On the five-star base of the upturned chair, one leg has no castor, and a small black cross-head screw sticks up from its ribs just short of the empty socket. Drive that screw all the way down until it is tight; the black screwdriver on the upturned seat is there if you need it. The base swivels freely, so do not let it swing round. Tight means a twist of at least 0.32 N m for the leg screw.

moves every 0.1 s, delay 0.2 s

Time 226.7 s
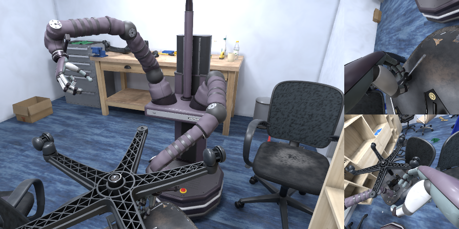C525 R407574482576565497467534412062t515503639i524581640m506580641r491532570l478532562e444525563 L467717439473589464557484420014t514475639i523448641m506444641r491463558l477464552e552610487

hold
hold
hold
hold
hold
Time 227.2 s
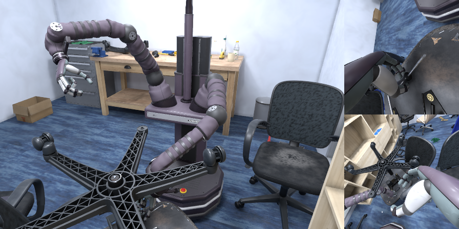C525 R407575483576565497467534412062t515503639i524581640m506580641r491532570l478532562e444527563 L467717439473589464557484420014t514475639i523448641m506444641r491463558l477464552e553611487

hold
L500500500499500501500
L498501500498499503500
L497503500497499504500
L496504501497498505500
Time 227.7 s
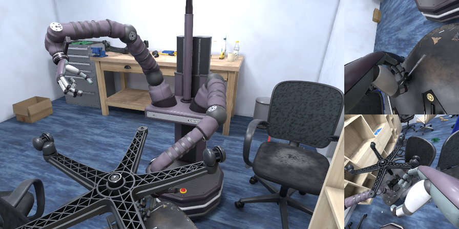C525 R407575483576565497468534412062t515503639i524581640m506580641r491532570l478532562e444527563 L467718439472588462558484420014t514475639i523448641m506444641r491463558l477464552e553612487

L496504501496498505500
L496504500496499505500
L497505500497499504500t504468489m499518490
L498506500
L499506501
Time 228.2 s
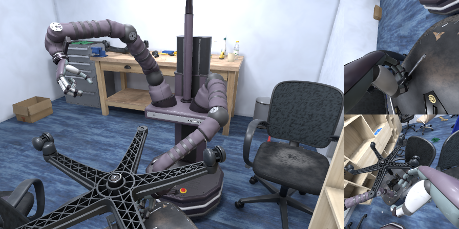C525 R407575483576565497468534412062t515503639i524581640m506580641r491532570l478532562e444527563 L465719438468585458560484422014t514475639i523448641m506444641r491463558l477464552e555613487

L500505501
L501505501
L501505500t502469489i497516492m501516491
L501505500t501476493i498513494m501513494r500500499
L500505500t501478493i499512494m501512494
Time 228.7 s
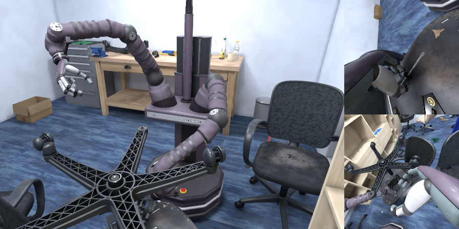C525 R407575483576565497468534412062t515503639i524581640m506580641r491532570l478532562e444527563 L465722439467584458561484422014t515475639i523448641m505444640r491463558l477464552e555616487

L500505501i498512495
L501499501t501473491i498513494m499514493
Lt502471491i497512495m499514493r500500501
hold
hold
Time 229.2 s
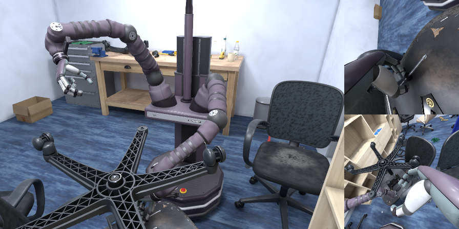C525 R407575483576565497468534412062t515503639i524581640m506580641r491532570l478532562e444527563 L465723438467584458561485422015t515476639i524449640m506445640r491463557l477464552e554617488

Li497513494
hold
hold
hold
Lt502470491i497514494m499515493
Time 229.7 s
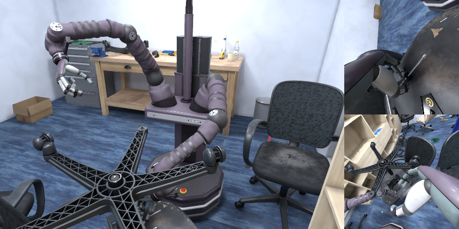C525 R407575483576565497468534412062t515503639i524581640m506580641r491532570l478532562e444527563 L465723438467584458561484422015t515476639i523449640m506444640r491463558l477464552e554617487

Lt502475493i498511495m499512494
Lt501491498i499504498m500505498
Lt500501500i500499500m500499500
Lt500503500i500497500m500497500
Lt500504500i500495500m500495500
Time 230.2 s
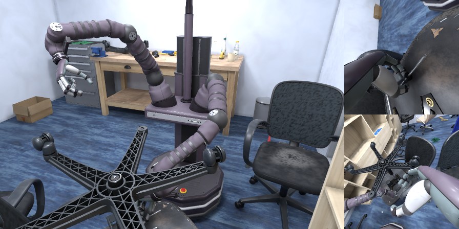C525 R407575483576565497468534412062t515503639i524581640m506580641r491532570l478532562e444527563 L465723438467584458561484422017t515478639i524448640m506444640r491463558l477464552e554617487

Lt500514500i500483500m500484500r500502505l501502504
Li500479500r500502506l500502505
Lt500506500i500476500m500490500r500502506l500502505
Li500481500r500502506l500501506
Li500485500r500502506l501502505
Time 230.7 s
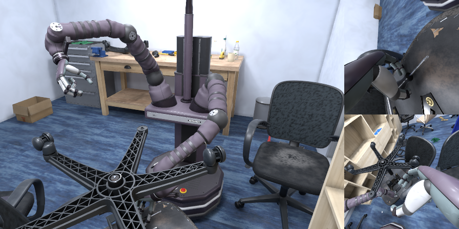C525 R407575483576565497468534412062t515503639i524581640m506580641r491532570l478532562e444527563 L465723438467584457561484422047t515491640i523431639m506428640r491465563l477466557e554616487

Li501490501l501502504
hold
Li501496502r500500501l500500501
L501498503i502497502
L503494505i502498503
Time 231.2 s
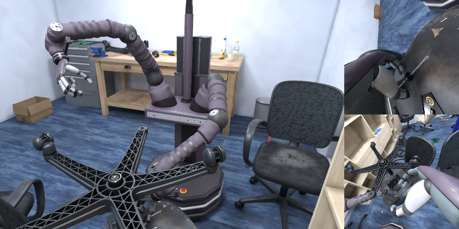C525 R407575483576565497468534412062t515503639i524581640m506580641r491532570l478532562e444527563 L465722438467584458561485422050t515489639i522421639m506427640r491467569l478469562e554616487

L507485509i502499502
L511475514i502502501
L515464519i500506500
L519458525i499506499
L523457531i499505499
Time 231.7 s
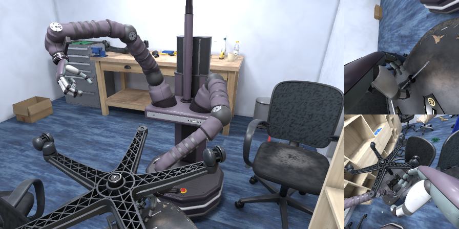C525 R407575483576565497468534412062t515503639i524581640m506580641r491532570l478532562e444527563 L468716442467584457561484422049t515489639i525423641m506427640r491467570l478468563e560607485

L526459535
L528461537
L529463538
L526467535
L523472531
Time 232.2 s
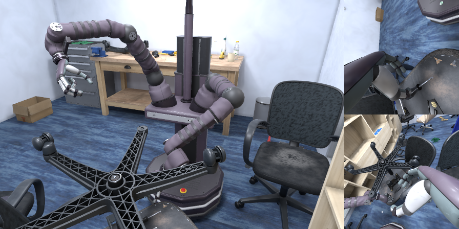C525 R407575483576565497468534412062t515503639i524581640m506580641r491532570l478532562e444527563 L479697457467584457561484422047t515489640i524427640m506427640r491467570l478468563e571584486

L517479524
L512485517
L507491509
hold
hold
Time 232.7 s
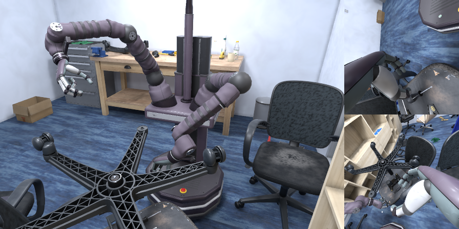C525 R407575483576565497468534412062t515503639i524581640m506580641r491532570l478532562e444527563 L485691465467584457561484422047t515489640i524428640m506427640r491467570l478468563e576571489

L501499501
hold
hold
hold
hold
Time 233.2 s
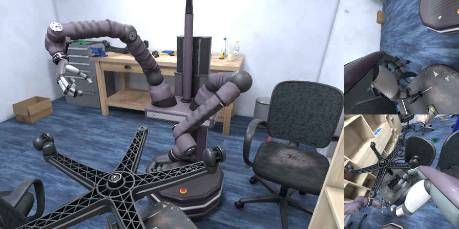C525 R407575482576565497468534412062t515503639i524581640m506580641r491532570l478532562e444527563 L485690465467584458561484422047t515489640i524428640m506427640r491467570l478468563e577571489

hold
hold
hold
hold
hold
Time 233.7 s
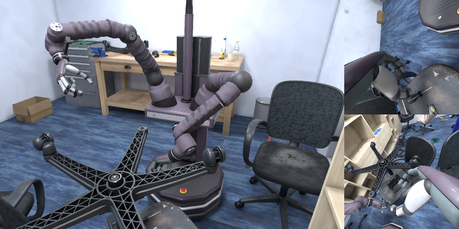C525 R407575483576565497468534412062t515503639i524581640m506580641r491532570l478532562e444527563 L485690465467584458561484422047t515489640i524428640m506427640r491467570l478468563e577571489

hold
hold
hold
hold
hold
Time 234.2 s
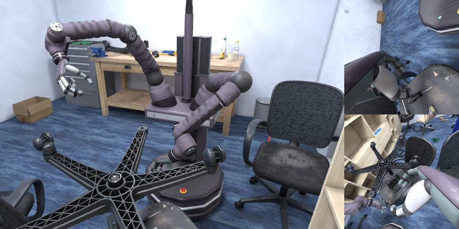C525 R407575482576565497468534412062t515503639i524581640m506580641r491532570l478532562e444527563 L485690465467584458561484422047t515489640i524428640m506427640r491467570l478468563e577571489

hold
hold
hold
hold
hold
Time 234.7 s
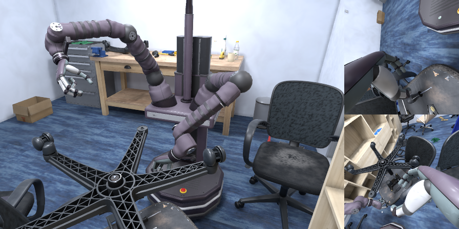C525 R407575482576565497468534412062t515503639i524581640m506580641r491532570l478532562e444527563 L485690465467584458561484422047t515489640i524428640m506427640r491467570l478468563e577571489

hold
hold
hold
hold
hold
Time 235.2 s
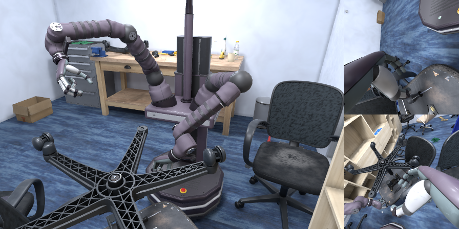C525 R407575482576565497468534412062t515503639i524581640m506580641r491532570l478532562e444527563 L485690465467584458561484422047t515489640i524428640m506427640r491467570l478468563e577571489

hold
hold
hold
hold
hold
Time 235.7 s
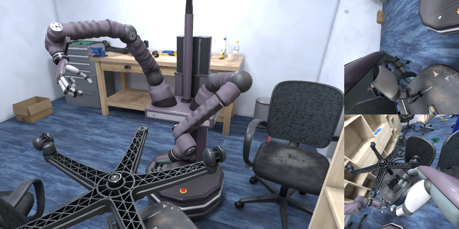C525 R407575482576565497468534412062t515503639i524581640m506580641r491532570l478532562e444527563 L485690465467584458561484422047t515489640i524428640m506427640r491467570l478468563e577571489

hold
hold
hold
hold
hold
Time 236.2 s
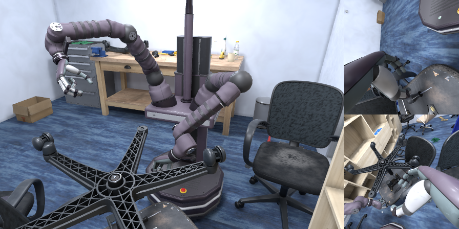C525 R407575482576565497468534412062t515503639i524581640m506580641r491532570l478532562e444527563 L485690465467584458561484422047t515489640i524428640m506427640r491467570l478468563e577571489

hold
hold
hold
hold
hold
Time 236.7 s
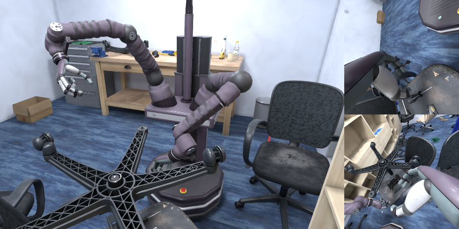C525 R407575482576565497468534412062t515503639i524581640m506580641r491532570l478532562e444527563 L485690465467584458561484422047t515489640i524428640m506427640r491467570l478468563e577571489

done
